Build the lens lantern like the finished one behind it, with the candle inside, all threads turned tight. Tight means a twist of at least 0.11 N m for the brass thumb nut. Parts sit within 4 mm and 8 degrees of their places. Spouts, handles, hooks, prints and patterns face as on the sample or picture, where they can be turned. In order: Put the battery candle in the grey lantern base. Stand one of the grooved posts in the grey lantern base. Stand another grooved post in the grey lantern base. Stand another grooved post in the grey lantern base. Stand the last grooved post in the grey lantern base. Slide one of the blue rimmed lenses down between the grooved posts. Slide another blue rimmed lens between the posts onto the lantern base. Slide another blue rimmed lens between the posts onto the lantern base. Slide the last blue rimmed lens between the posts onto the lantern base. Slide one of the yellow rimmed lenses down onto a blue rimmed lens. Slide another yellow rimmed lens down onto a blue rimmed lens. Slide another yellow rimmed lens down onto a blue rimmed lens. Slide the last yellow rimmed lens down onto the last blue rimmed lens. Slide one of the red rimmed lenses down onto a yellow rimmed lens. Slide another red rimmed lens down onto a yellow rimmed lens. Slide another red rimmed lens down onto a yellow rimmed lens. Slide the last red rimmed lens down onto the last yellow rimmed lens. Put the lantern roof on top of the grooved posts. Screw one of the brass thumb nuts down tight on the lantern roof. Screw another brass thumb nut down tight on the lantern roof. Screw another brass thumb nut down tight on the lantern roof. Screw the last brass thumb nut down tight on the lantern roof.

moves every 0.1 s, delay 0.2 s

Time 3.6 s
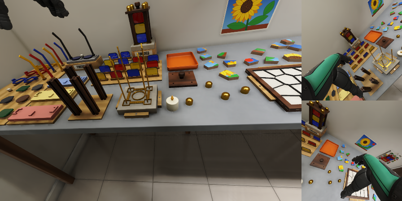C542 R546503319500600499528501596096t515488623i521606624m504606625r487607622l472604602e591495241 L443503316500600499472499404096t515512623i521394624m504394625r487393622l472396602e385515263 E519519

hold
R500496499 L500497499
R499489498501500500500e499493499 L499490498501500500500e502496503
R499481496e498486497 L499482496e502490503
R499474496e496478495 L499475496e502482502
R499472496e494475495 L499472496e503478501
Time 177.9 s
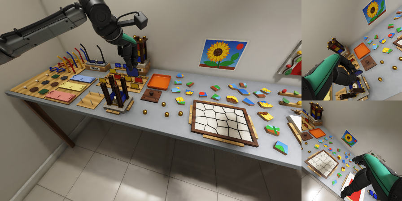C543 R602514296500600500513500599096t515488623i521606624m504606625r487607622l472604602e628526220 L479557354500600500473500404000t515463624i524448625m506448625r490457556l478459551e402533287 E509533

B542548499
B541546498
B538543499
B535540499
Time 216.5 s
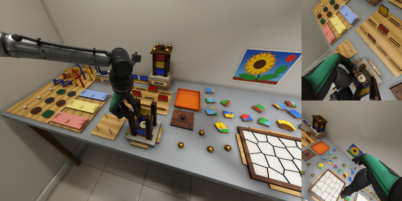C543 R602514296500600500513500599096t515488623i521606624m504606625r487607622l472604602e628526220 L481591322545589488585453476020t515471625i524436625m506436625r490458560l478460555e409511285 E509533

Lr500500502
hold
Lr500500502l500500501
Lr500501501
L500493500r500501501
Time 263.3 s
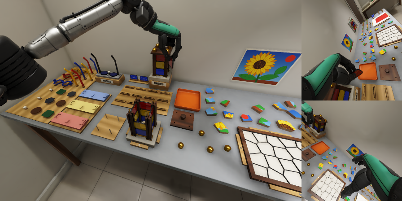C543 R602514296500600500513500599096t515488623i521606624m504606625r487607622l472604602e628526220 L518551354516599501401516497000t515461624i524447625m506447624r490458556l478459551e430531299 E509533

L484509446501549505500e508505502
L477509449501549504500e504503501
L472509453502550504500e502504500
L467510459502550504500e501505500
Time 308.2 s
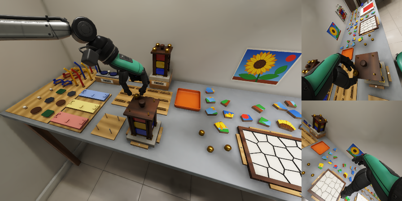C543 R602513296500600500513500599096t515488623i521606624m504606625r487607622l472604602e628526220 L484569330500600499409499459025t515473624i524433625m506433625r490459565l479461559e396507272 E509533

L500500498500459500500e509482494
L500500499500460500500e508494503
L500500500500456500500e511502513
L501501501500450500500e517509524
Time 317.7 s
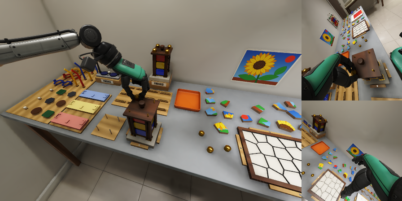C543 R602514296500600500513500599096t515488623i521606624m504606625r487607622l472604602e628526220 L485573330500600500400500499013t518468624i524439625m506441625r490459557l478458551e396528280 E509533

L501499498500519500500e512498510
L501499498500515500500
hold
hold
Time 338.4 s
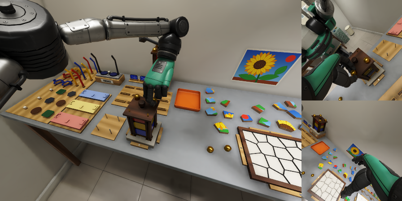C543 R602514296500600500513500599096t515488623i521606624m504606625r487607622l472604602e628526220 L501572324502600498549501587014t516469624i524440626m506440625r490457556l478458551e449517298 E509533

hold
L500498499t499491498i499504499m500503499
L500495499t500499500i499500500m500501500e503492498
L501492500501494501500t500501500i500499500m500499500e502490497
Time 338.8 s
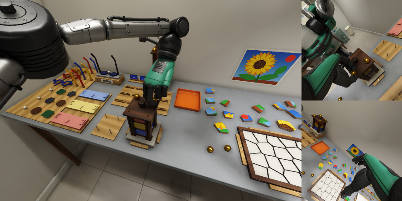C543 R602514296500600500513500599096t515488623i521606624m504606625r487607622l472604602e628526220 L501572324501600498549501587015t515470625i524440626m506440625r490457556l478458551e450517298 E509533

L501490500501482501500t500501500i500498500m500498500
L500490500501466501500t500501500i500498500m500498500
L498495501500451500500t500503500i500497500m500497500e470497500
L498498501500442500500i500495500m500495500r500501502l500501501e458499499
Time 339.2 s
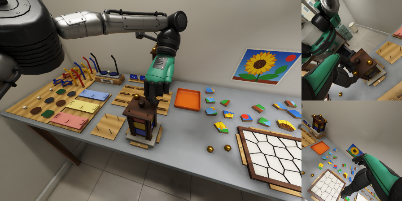C543 R602514296500600500513500599096t515488623i521606624m504606625r487607622l472604602e628526221 L501569324500600499519501598019t516471625i524437626m506438625r490457556l478458551e447515298 E509533

L498499501500438500500r500502506l501502505e446509497
L499501499500438500500r500502504l500502504e439518494
Re499498500 L499499500500438500500r500502506l501501506
L499498500500438500500r500501505
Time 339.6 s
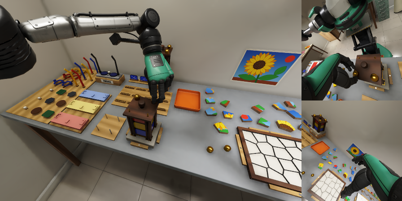C543 R602514296500600500513500599096t515488623i521606624m504606625r487607622l472604602e628526220 L501568324500600499448501586025t515473625i524433626m506433625r490459560l478460555e428518296 E509533

L499498500501437499500l501500504
L499500498501439499500i500501500r500500502e458484471
L500499499501443499500r500500501e472473471
L500499499500448499500
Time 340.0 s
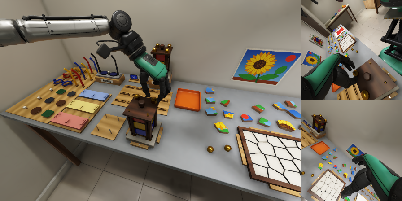C543 R602514296500600500513500599096t515488623i521606624m504606625r487607622l472604602e628526220 L501569324499600499400499506025t515473625i524433626m506433625r490460565l479461559e408514286 E509533

L501499500500453499500e500458475
L500499499501456500500
L500499499501458500500
L500500499500460500500e526461483
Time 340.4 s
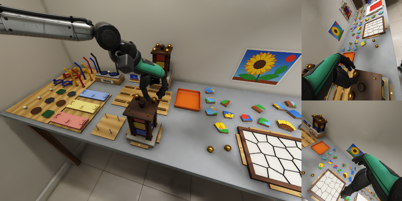C543 R602514296500600500513500599096t515488623i521606624m504606625r487607622l472604602e628526220 L501569324500600499414499450025t515473625i524434626m506433625r490460566l479461560e407498276 E509533

L500500499499461500500e521480495
L500500500500460500500e515496506
L500500501500453500500e517507518
L501501501500445500500e525516529
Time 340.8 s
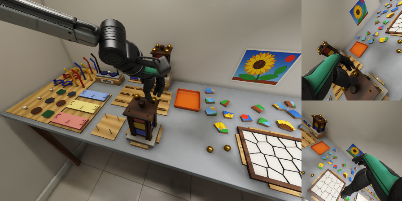C543 R602514296500600500513500599096t515488623i521606624m504606625r487607622l472604602e628526220 L500569325500600500460500408025t515473625i524434626m506433625r490460566l479461560e416488273 E509533

L501499501500439500500e540510527
L501500500500438500500
L502499499500438501500e559495511
L502500498499438501500
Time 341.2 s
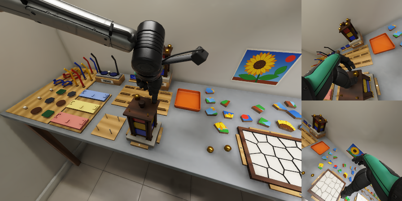C543 R602514296500600500513500599096t515488623i521606624m504606625r487607622l472604602e628526220 L500569325501600500531500405025t515473625i524434626m506433625r490460566l479461560e429491282 E509533

L501500498499437500500e547515515
L499501499499438500500e540519514
L499503500499446500500e533514508
L500505500499458500500
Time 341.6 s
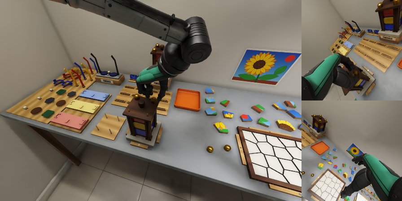C543 R602514296500600500513500599096t515488623i521606624m504606625r487607622l472604602e628526220 L500569324500600500596500471025t515473625i524434626m506433625r490460566l479461560e448495288 E509533

L500506499499475500500
L500507499499489500500
Lm501500500
hold
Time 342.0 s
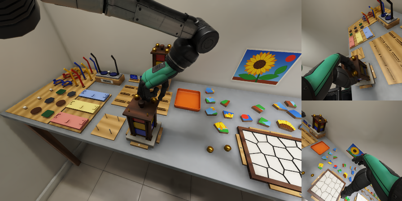C543 R602514296500600500513500599096t515488623i521606624m504606625r487607622l472604602e628526220 L501570324499600500600501502025t515473625i524434626m506434625r490460566l479461560e455499289 E509533

L499502498
Lm500498501
Lm499497501
L499501499t500494500i500506500m499503501
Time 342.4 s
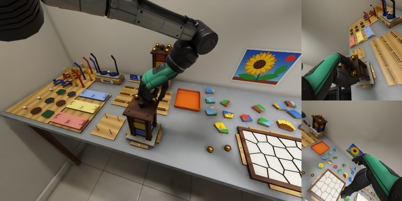C543 R602514296500600500513500599096t515488623i521606624m504606625r487607622l472604602e628526220 L501571324499600499600501502024t515473625i524434626m507435625r490460566l479461560e455499290 E509533

L499503499m499504501
L499504499t499494499i500506499m500505500
Lt500491497i499505498m500503498l500500499
L500501499500505500500t502480493i498509497m499507496r500500497l500500497
L500501499500518500500t502474490i498511496m499509495
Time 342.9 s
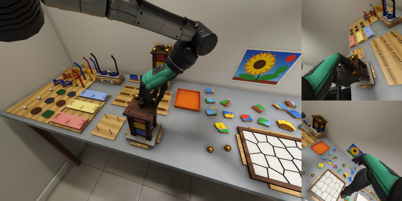C543 R602514296500600500513500599096t515488623i521606624m504606625r487607622l472604602e628526220 L501572324499600499600501502016t515469625i524439625m507439625r490460566l479461559e455499290 E509533

L500500500500533499500i498512495m499510495r500500497l501500497e486488494
L499500500500547499500t502475490i498513495m500511495r500500497l501499498
L499500500500557499500l501499498
L500500500500561500500t502474490m500510496r500500497l500500498e456490492
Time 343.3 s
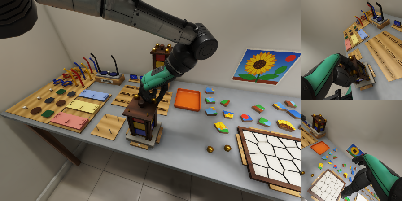C543 R602514296500600500513500599096t515488623i521606624m504606625r487607622l472604602e628526220 L501572324500600499596500472013t516467624i524440625m506439624r490460562l479460556e450495288 E509533

L500500500501562500500
L500500500501562500500t502476491i498511496r500499497l500500498e444500490
L499500500500562500500
L499500500500562500500t502478492m499509496r500499498l500499498e440519490
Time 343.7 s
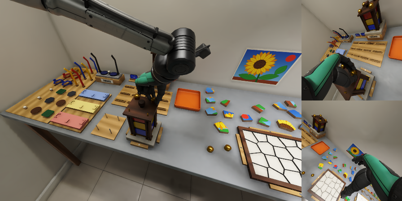C543 R602513296500600500513500599096t515488623i521606624m504606625r487607622l472604602e628526220 L501572324500600500542500409013t515467624i524440625m507439625r490460559l479460554e430493284 E509533

L499500500500559500500i498510497
L500500500500553499500t502479492r499499499
L500500501500548499500l500499499e468524494
L500500501500546499500r500499499
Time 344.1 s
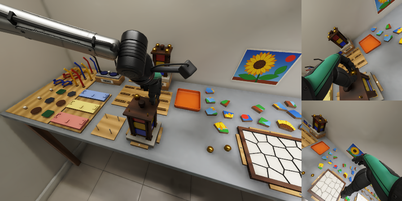C543 R602514296500600500513500599096t515488623i521606624m504606625r487607622l472604602e628526220 L500573325499600500460500408013t516467624i524439625m506439625r490459557l478459552e409502280 E509533

L501499501500545500500e484534506
L501499501500544500500e489547513
Re500499500 L501500501500547500500e497556518
L500500501500551500500m500508497r499499500e509554521
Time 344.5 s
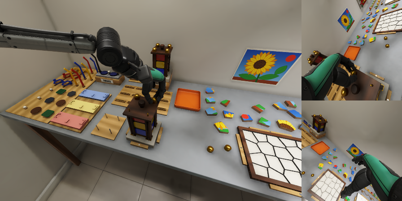C543 R602514296500600500513500599096t515488623i521606624m504606625r487607622l472604602e628526220 L501573325499600500413499451013t516468624i524440625m506440624r490458556l478458551e402516282 E509533

L500500500499555500500
L501500500499559500500
L501500500499562500500t500480493
L501500500500563500500e554507525
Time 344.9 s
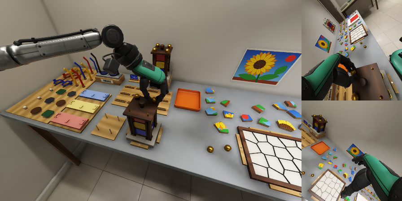C543 R602514296500600500513500599096t515488623i521606624m504606625r487607622l472604602e628526220 L500572324500600500402500520013t516467624i524439625m506440625r490457556l478458551e409532290 E509533

L501500499500563501500e558497521
L502500499500563501500m500507497
L502500499500562502500t500481493e558492511
L502500499500560502500e552479504
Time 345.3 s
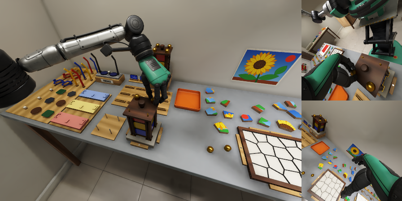C543 R602514296500600500513500599096t515488623i521606624m504606625r487607622l472604602e628526220 L500572325502600500462501592013t516468624i524439625m506440625r489457556l478458551e429533299 E509533

L501499498501555502500e543461497
L500499498500546501500t499480493i498511496e534459493
L500499499500534501500e525467492
L500499499500518502500
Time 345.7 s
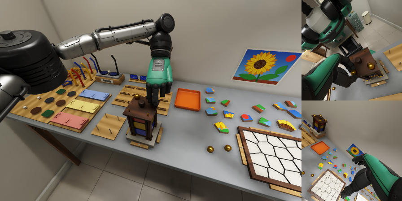C543 R602514296500600500513500599096t515488623i521606624m504606625r487607622l472604602e628526220 L501572324501600499535500594013t516468624i524439625m506440625r489457556l478458551e446521299 E509533

hold
L500499499500501501500
hold
Lt500485495i499508498m500505498
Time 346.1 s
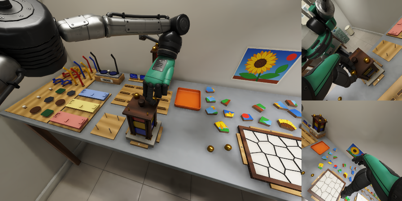C543 R602513295500600500513500599096t515488623i521606624m504606625r487607622l472604602e628525220 L501571324500600499549501587013t515468624i524440625m506439625r489457556l478458551e450516298 E509533

L500496499t500493498i499503499m500502499
L500493499t500501500i500499500m500499500e502491497
L500491499501490500500m500499500
L500489499501476500500t500501500i500499500m500499500
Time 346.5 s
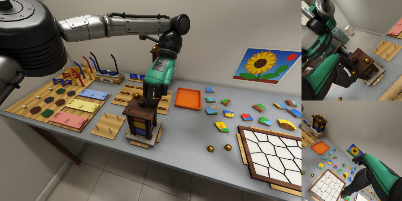C543 R602513296500600500513500599096t515488623i521606624m504606625r487607622l472604602e628526220 L501571324500600498549501587017t515470624i524438626m506438625r489457556l478458551e450516297 E509533

L500494500500459500500t500502500i500497500m500498500e478500501
L499497502500447500500t500504500i500495500m500496500r500500503l500501501e467497499
Re500500501 L499499502500440500500m500496500r500501504l501502505e452503498
L499499499499438499500r501504505l500502504e442513496
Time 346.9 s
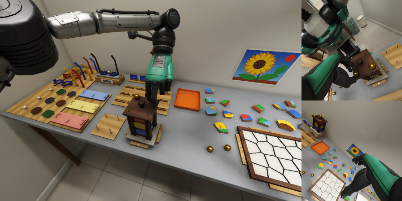C543 R602514296500600500513500599096t515488623i521606624m504606625r487607622l472604602e628526220 L501569325500600500502500600021t515471624i524435625m506436625r490457557l478458551e442515298 E509533

L499501498499437499500r500502505l501501506e437518491
L499498500500437499500r500500504
Re500499498 L499498500500438499500r500499503l501500504e446492476
L499500499500438499500r500500502l500500502
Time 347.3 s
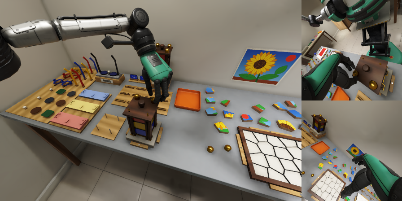C543 R602514296500600500513500599096t515488623i521606624m504606625r487607622l472604602e628526219 L501569325499600499425500566025t515473624i524433625m506433625r490460563l479461558e420519293 E509533

L500499499501441499500e465478471
L500499499501445499500r500500501
L500499499501450499500r500500501e492462474
L500498499500454499500
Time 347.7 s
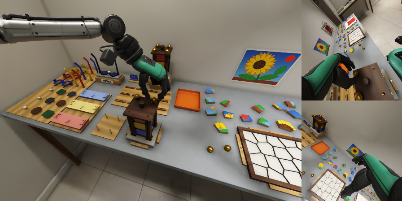C543 R602513296500600500513500599096t515488623i521606624m504606625r487607622l472604602e628526220 L500569324500600499402499480025t515473624i524433625m506433625r490460566l478461560e405510282 E509533

L500498499500458500500e520447475
L500500499500459500500e528451478
L500500499500460500500e526466486
L501500499500461500500e518486498
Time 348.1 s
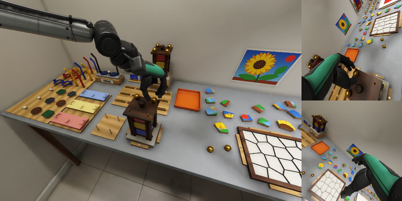C543 R602514296500600500513500599096t515488623i521606624m504606625r487607622l472604602e628526220 L500569325500600500430500428025t515473624i524433625m506433625r490460566l478461560e411491273 E509533

L501500500500458500500e516501511
L501500501500450500500e520511523
L501499501500442500500e530514529
L501500500500438500500
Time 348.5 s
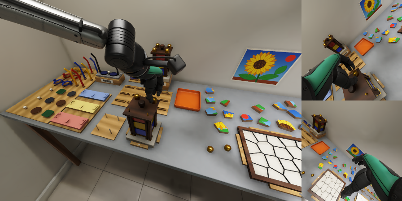C543 R602514296500600500513500599096t515488623i521606624m504606625r487607622l472604602e628526220 L500569325500600500476500403025t515473624i524433625m506433625r490460566l478461560e418490276 E509533

L501500499500437500500
L501499499500438500500e558497510
L501500499499438500500e551510514
L500501499499437500500
